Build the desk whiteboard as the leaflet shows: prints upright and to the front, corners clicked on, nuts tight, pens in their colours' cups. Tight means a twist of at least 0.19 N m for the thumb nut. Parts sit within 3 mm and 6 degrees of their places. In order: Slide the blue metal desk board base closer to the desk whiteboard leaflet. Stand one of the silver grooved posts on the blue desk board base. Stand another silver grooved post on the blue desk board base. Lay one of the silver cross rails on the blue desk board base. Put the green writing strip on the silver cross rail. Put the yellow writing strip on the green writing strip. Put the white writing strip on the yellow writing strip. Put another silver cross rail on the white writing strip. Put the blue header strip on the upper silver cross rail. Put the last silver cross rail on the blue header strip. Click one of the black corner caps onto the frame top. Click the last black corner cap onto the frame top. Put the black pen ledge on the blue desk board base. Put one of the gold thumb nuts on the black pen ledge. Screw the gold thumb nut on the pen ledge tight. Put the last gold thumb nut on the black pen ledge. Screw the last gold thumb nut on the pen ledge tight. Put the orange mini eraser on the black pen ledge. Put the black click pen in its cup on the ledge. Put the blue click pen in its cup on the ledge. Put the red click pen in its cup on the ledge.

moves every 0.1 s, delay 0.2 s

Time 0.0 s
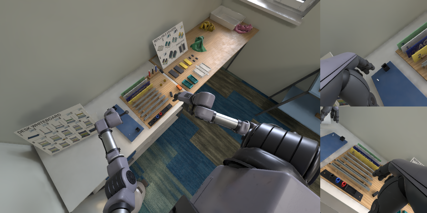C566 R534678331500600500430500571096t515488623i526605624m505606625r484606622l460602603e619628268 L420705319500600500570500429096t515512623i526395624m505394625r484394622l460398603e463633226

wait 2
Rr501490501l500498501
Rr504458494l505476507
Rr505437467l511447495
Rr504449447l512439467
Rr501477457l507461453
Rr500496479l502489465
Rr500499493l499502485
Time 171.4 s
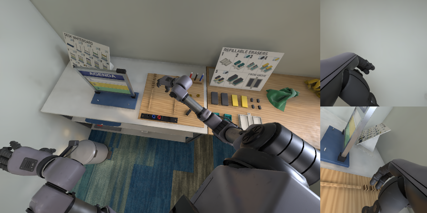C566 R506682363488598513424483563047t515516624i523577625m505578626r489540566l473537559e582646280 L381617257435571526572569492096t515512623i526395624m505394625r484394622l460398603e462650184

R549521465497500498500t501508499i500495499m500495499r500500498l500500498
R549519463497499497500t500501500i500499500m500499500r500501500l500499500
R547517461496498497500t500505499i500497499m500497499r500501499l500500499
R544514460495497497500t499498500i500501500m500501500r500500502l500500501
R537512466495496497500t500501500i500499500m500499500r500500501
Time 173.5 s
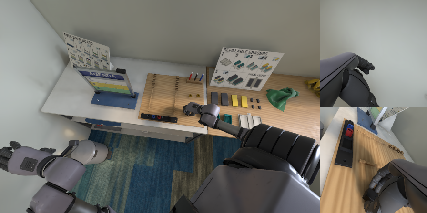C566 R551710329497600502421497562024t515528624i522567625m505566625r489540566l473538559e621627259 L381617257434571526572569492096t515512623i526395624m505394625r484394622l460398603e462650184

Rt500503500i500496500m500496500
Rt500503500i500496500m500496500
Rt500499500i500496500m500496500
R501494500t501509498i500497499m500497499r500500499
R501483500t502525491i499490496m500491495r500500497l500500498
R497474504500502499500t505538482i499484493m500485491
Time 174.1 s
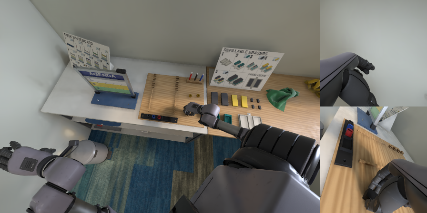C566 R551710329497600502421497562018t515529625i522562625m505561625r489540566l473538559e622626260 L381617257434571526572569492096t515512623i526395624m505394625r484394622l460398603e462650184

R492471510501505498500t505537482i499482493m500483491r500500497l500500497
R487472515502509498500t505536482i498480492m500481491r500500497
R485474518503512498500l500500498
R484474521504514498500r500500497l500500498
R484473521504515498500r500501497l500500498
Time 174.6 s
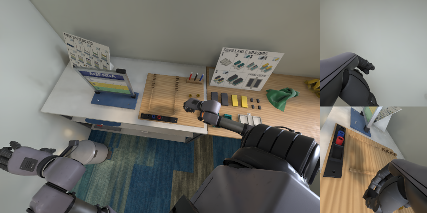C566 R549698332500600504426497567014t515533624i522562625m505561625r489540562l473538556e625622264 L381617257434571526572569492096t515512623i526395624m505394625r484394622l460398603e462650184

R485473520504515498500
R488478517504513499500r500501497l500501498
R493485511503509499500
R497494504
Rr500501499l500501498
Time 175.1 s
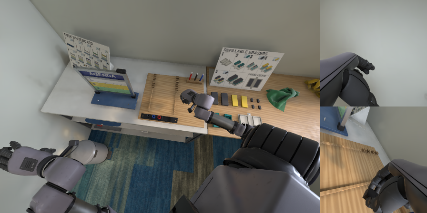C566 R541683344504599510447494585014t515533624i522562625m505561625r488541557l473538553e614632266 L381617257434571526571569492096t515512623i526395624m505394625r484394622l460398603e462650184

hold
hold
B502503501
B507510503
B514520507
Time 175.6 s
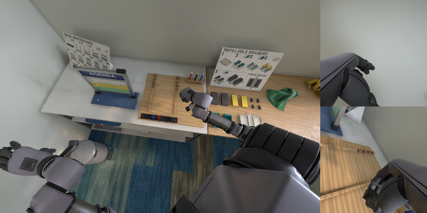C566 R540683344505599511449493586014t515533624i522562625m505561625r488542556l472540551e613633266 L381617257434571526572569492096t515512623i526395624m505394625r484394622l460398603e462650184

B520530510
B526539513
B530546515
B534551517
B536555518
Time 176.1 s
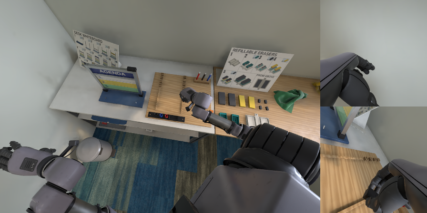C566 R540683344505599511448494585014t515533624i522562625m505561625r488542556l472540551e610633266 L381618257434571526572569492096t515512623i526395624m505394625r484394622l460398603e459650183

B537556518
B536555518
R501500500 B534551517
B531546515
B526539513
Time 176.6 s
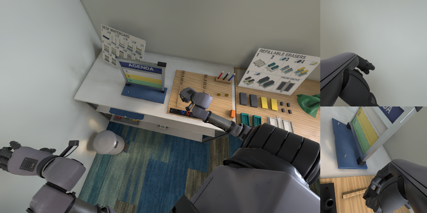C566 R540683344505599511449493585014t515533624i522562625m505561625r488542556l472540551e610633266 L380617257434571526571569492096t515512623i526395624m505394625r484394622l460398603e459650183

B521531510
B514520507
B507510503
hold
hold
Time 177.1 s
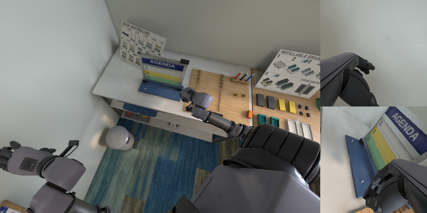C566 R540683344505599511449493586014t515533624i522562625m505561625r488542556l472540551e613633266 L380617257434571526571569492096t515512623i526395624m505394625r484394622l460398603e462650184

hold
hold
R498498499500499500500
R493489496502495500500
R486477492505489500500
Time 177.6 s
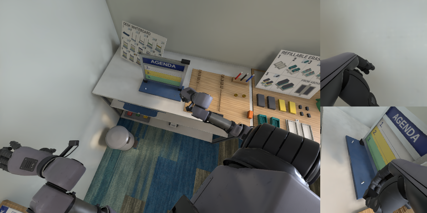C566 R540683344505599511449493585014t515533624i522562625m505561625r488542556l472540551e614633266 L381617257434571526572569492096t515512623i526395624m505394625r484394622l460398603e462650184

R479464490507484500500
R475455490509481501500
R476455495509484502500
R480461501508489502500
R483464511508495503500
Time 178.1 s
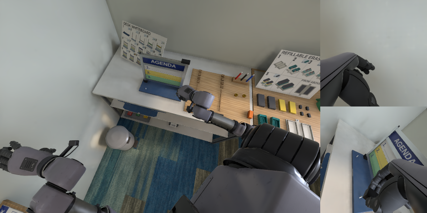C566 R531666340500597524429484569014t515533624i522562625m505561625r488542556l472540551e617630270 L381617257434571526572569492096t515512623i526395624m505394625r484394622l460398603e462650184

R485463519508500505500
R487464525507503506500
R489464529507505507500
R491468530506507507500
R494472530504509508500
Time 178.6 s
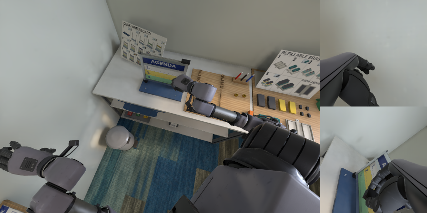C566 R523648347493593535428471563014t515533624i522562625m505561625r488542556l472540551e615627280 L381617257434571526572569492096t515512623i526395624m505394625r484394622l460398603e462650184

R494468536503513512500
R495463543503515514500
R495463542501516515500
R495466538500515516500
R495472532499513515500
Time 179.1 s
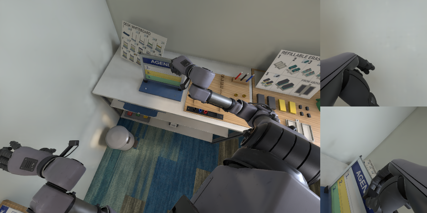C566 R518630366484588544448455572014t515533624i522562625m505561625r488542556l472540551e609625293 L381617257434571526572569492096t515512623i526395624m505394625r484394622l460398603e462650184

R494479526497512513500
R488484528493514513500
R480489532489515513500
R473498531487515509500
R472507527486513504500
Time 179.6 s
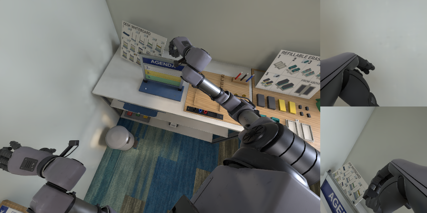C566 R513615386471586543485452586014t515533624i522562625m505561625r488542556l472540551e582633304 L381618257434571526572569492096t515512623i526395624m505394625r484394622l460398603e462650184

R471513522486512501500
R470515520486511498500
R459517520484513495500
R450517519482515492500
R447513513485512490500
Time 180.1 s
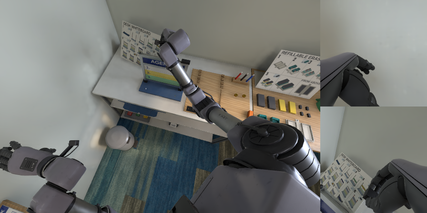C566 R500619397474592528506473596014t515533624i522562625m505561625r488542556l472540551e549632308 L381617257434571526571569492096t515512623i526395624m505394625r484394622l460398603e462650184

R448510508488509488500
R453510504491506488500
R459509502494503489500
R470508500497501491500
R485505499499500495500t506535483m500481490r500501500l500501500
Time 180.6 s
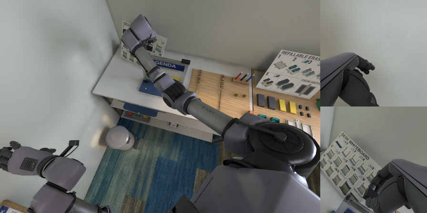C566 R473626404496600505523496597014t515533624i522562625m505561625r488542556l472540551e509604312 L381617257434571526571570492096t515512623i526395624m505394625r484394622l460398603e462650184

hold
hold
hold
hold
hold
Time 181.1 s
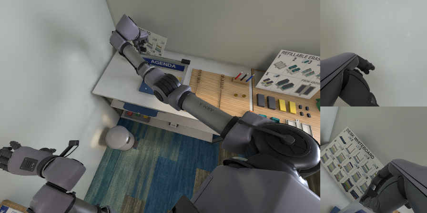C566 R468628403502600503523496597014t516533624i522562625m505561625r488543556l472540551e506599312 L381617257434571526572569492096t515512623i526395624m505394625r484394622l460398603e462650184

R500502500
R500505499500499500500
R500506499
R500506499
R500505499
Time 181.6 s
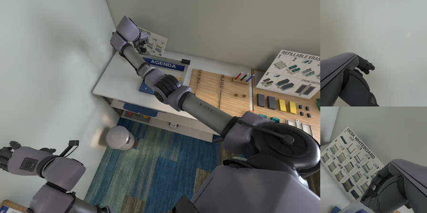C566 R468629403502600503523496597014t516533624i522562625m505561625r488543556l472540551e506600311 L381617257434571526572569492096t515512623i526395624m505394625r484394622l460398603e462650184

R500506499
R500506500501499500500
R500506500
R500505500500500500500
R500505500
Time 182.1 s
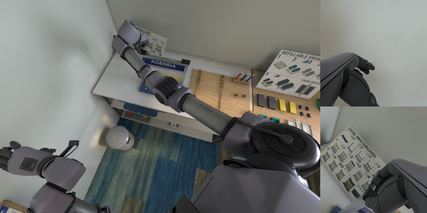C566 R468633403502600504522496598014t516533624i522562625m505561625r488543556l472540551e507602311 L381617257434571526572569492096t515512623i526395624m505394625r484394622l460398603e462650184

R500505500
R500506500
hold
hold
R501505498
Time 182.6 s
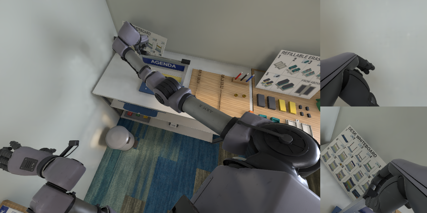C566 R468634403502600504522495597014t516533624i522562625m505561625r488543556l472540551e507602310 L381617257434571526572569492096t515512623i526395624m505394625r484394622l460398603e462650184

hold
hold
R500500499500500500500
hold
R500501500
hold
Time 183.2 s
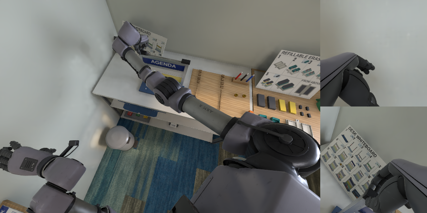C566 R468634403502600504522496597014t516533624i522562625m505561625r488543556l472540551e507602311 L381618257434571526572569492096t515512623i526395624m505394625r484394622l460398603e462650184

hold
hold
R500500500t504535483
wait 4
Rt502519494i499490497m500490496
Rt501500500i500499500m500499500
Rt500499500i500501500m500501500
hold
Rt500501500i500501500m500501500
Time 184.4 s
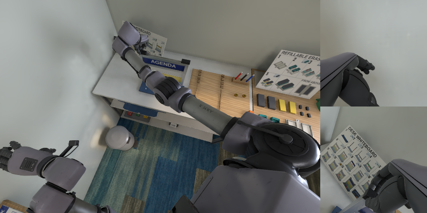C566 R468633403502600504522495597016t516531624i522563625m505561625r488543556l472540551e507602311 L381617257434571526572569492096t515512623i526395624m505394625r484394622l460398603e462650184

Rt500500499i500501500m500501500
Rt500498500i500503500m500503500
Rt500497499m500503499
Rm500502500
Rt500498500r500499503l500499502
R501496500t500497501i500503500m500503501r500497506l501498505
R502490499i500502500r500497507l501497506
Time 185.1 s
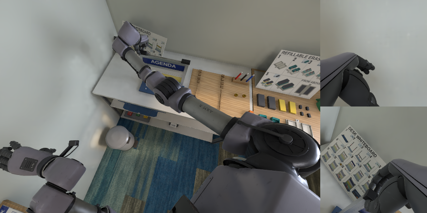C566 R468634403502600504522495597024t515527623i522567625m505566625r488543556l472540551e507602311 L381617257434571526572569492096t515512623i526395624m505394625r484394622l460398603e462650184

R507484500499501500500t500497500i500503500m500504500r500498506l500498505
R515481500498503500500t500498500r500500504l500499504
R530482502497505501500r500500503
R546487504497508501500
R555493505498509501500i500501500
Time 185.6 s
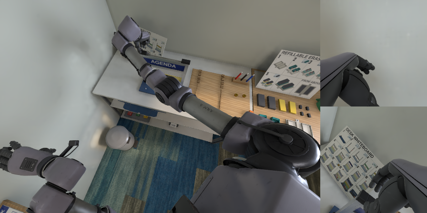C566 R472627403501600503525497597031t515524624i523570625m505570625r489540565l473537559e510603312 L381617257434571526572569492096t515512623i526395624m505394625r484394622l460398603e462650184

R551500505499508502500
R547505505500507502500
R545508505501507501500
R548510505502507501500
R555513505503508501500
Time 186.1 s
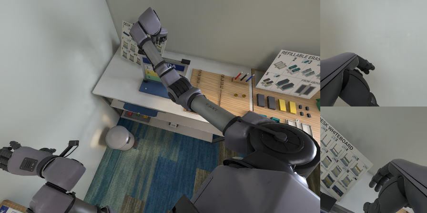C566 R496625405498600501537500593032t515523624i523571625m505570625r489540566l473537559e522611316 L381617257434571526572569492096t515512623i526395624m505394625r484394622l460398603e462650184

R561515504504508500500t500499500m500501500
R562515501505507499500
R553513499505506499500
R543511497504505499500
R541511495504504498500
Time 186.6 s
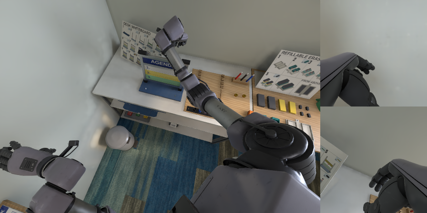C566 R525632408498600508550494587033t515523624i523571625m505571625r489540566l473537559e547622317 L381617257435571526572569492096t515512623i526395624m505394625r484394622l460398603e462650184

R547512492505503497500
R553515485505503496500
R553518478505502495500
R548524470504499494500
R540530462502496495500
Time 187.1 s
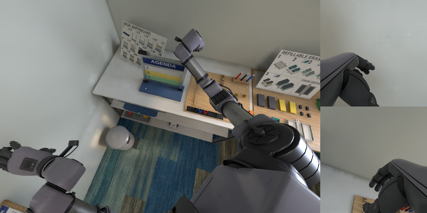C566 R553639403504598517555483582034t515522624i523571625m505571625r489540566l473537559e586626309 L381617257435571526572569492096t515512623i526395624m505394625r484394622l460398603e462650184

R529535458499495496500
R520538456496495497500
R514538456495495499500i500501500m500501500
R512537458494495500500
R511533463494496500500
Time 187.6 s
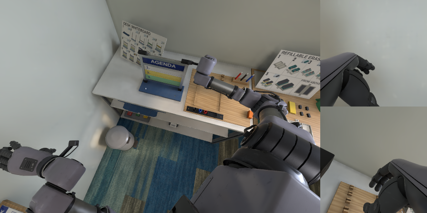C566 R571657382511598519548478585034t515522624i523571625m505571625r489540566l473537559e619610298 L381617257435571526572569492096t515512623i526395624m505394625r484394622l460398603e462650184

R508528468494497501500
R508529466494497502500
R511533460494496503500
R513537453493495503500t500499500
R514538451493494504500
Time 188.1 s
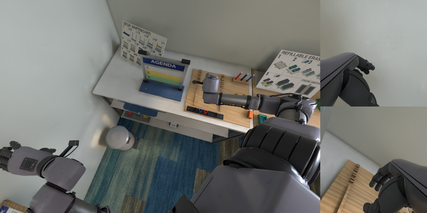C566 R576671364509599511542486590035t515522624i523572625m505572625r489540566l473537559e627604292 L381617257434571526572569492096t515512623i526395624m505394625r484394622l460398603e462650184

R512534456495494504500
R511527465496495503500
R508524470497495503500
R507527471497494503500
R506531475498495502500
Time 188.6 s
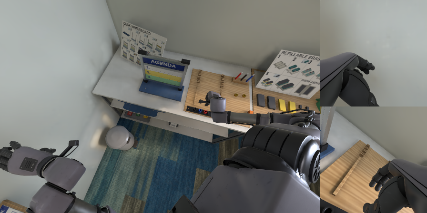C566 R582689341503600502534497594035t515522624i523572625m505572625r489540566l473537559e634605276 L381617257434571526572569492096t515512623i526395624m505394625r484394622l460398603e462650184

R503532486499497501500
R500527496
R500520500
R500512501
hold
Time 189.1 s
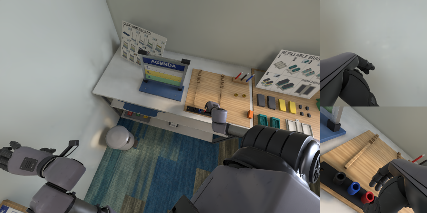C566 R584706331500600499527500596036t515522624i523572625m505572625r489540566l473537559e629619256 L381617257434571526572569492096t515512623i526395624m505394625r484394622l460398603e462650184

R500501500
hold
hold
hold
Rt500501500i500499500m500498500
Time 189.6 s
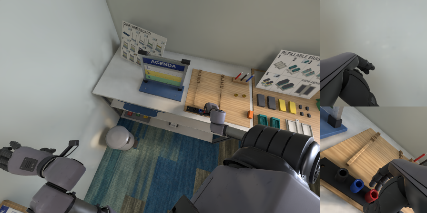C566 R584708331500600500527500596036t515522624i523572625m505572625r489540566l473537559e628620255 L381617257434571526572569492096t515512623i526395624m505394625r484394622l460398603e462650184

Rt500505500i500495500m500495500
hold
Rt500504500i500495500m500495500
Rt500504500i500495500m500495500
Ri500495500m500495500
Rt500504500i500495500m500495500
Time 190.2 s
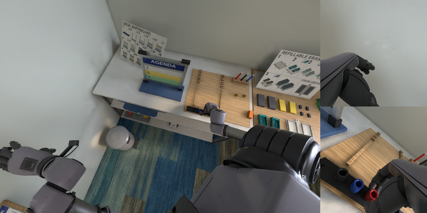C566 R584708331500600500527500596024t515527624i522566625m505565625r489540566l473537559e628620255 L381617257434571526572569492096t515512623i526395624m505394625r484394622l460398603e462650184

Rt500504500i500495500m500495500
Rt500504500i500495500m500498500
Rt500506499i500497499m500497499
Rt502521492i499490496m500490495r500500498l500501498
Rt504534485i499484493m500484492r500500497l500500497
R500498500t503527489i499487495m500486493
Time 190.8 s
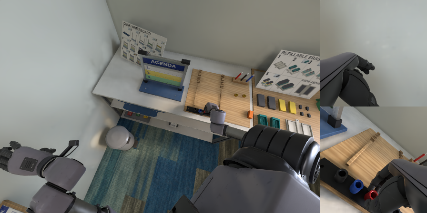C566 R584708331500600500527500596016t515530625i522560626m505561626r489540566l473537559e628620255 L381617257434571526572569492096t515512623i526395624m505394625r484394622l460398603e462650184

R500487500t503526489i499486495m500485493r500500497l500500498
R498477502r500500497l500500498
R486477508502499501500l500500498
R470482514503499502500t503528488i499486494m500484492r500500497l500500498
R455489519504499503500t503531486i499484493m500482491l500501498
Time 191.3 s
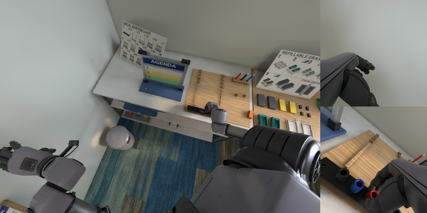C566 R584702332500600500527500596013t515532624i522559625m505561625r489540561l473538555e631616259 L381618257434571526572569492096t515512623i526395624m505394625r484394622l460398603e462650184

R446492524505498503500t504535483i499482492m500480490r500501497l500501498
R443494527505498502500t504536482i499482492l500501498
R442495527504498502500m500479489r500501498
R441495527502499502500t505536482r500501499l500501499
R443495526502500502500
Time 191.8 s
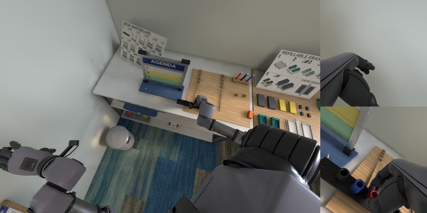C566 R558697344495600508524494597012t515533624i521558625m505561625r488541557l473539552e606639257 L381617257434571526572569492096t515512623i526395624m505394625r484394622l460398603e462650184

R442495527502500501500t505535483i499483493m500479489r500501499l500501499
R441496527501499499500
R442497529500499497500t505534484m500480490r500501499
R443499531499500496500
R445503532497501496500
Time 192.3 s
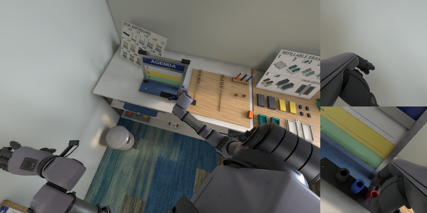C566 R530695356494599510523492597012t515533624i521558625m505561625r488542556l472540551e577651262 L381617257434571526571569492096t515512623i526395624m505394625r484394622l460398603e462650184

R449507532495502497500
R459509528494504499500t505533485i499484494
R472507520495504500500
R487505511497503500500
R496502504
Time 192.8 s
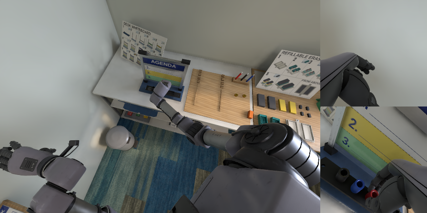C566 R501697373500600501526499596012t515533624i521559625m505561625r488543555l472540551e540645282 L381617257434571526571570492096t515512623i526395624m505394625r484394622l460398603e462650184

Rt504532485m500481490
Rt504531486
R500500500i499485493
R499502500501499500500i499485494m500482491
R499505499502498500500t503530487
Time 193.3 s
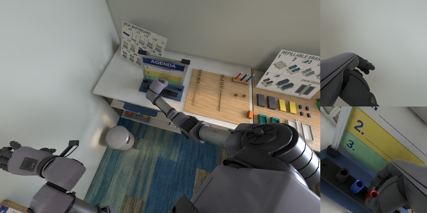C566 R499698375500600500528500596012t515533624i521559625m505561625r488543555l472540551e538644283 L381617257434571526572569492096t515512623i526395624m505394625r484394622l460398603e462650184

R499506499503497500500t504531486i499485494
R499505499503498500500
R500505500502499500500
R500506500
R500505500
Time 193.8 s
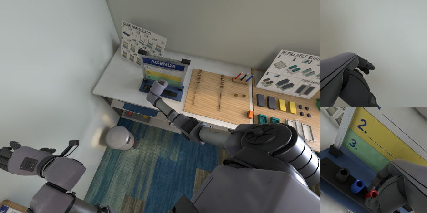C566 R498701375500600504525496597012t515533624i521559625m505561625r488543555l472540551e538645282 L381617257434571526572569492096t515512623i526395624m505394625r484394622l460398603e462650184

R500504500
R500505500
R500505500
R500505500
R500505500
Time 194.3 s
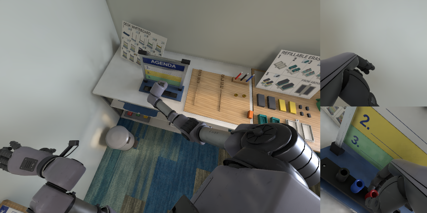C566 R498704375500600504525496597012t515533624i521559625m505561625r488543555l472540551e538645282 L381617257434571526572569492096t515512623i526395624m505394625r484394622l460398603e462650184

R500505500
R500504500
hold
hold
R500501500t502525490i499488495m500485492
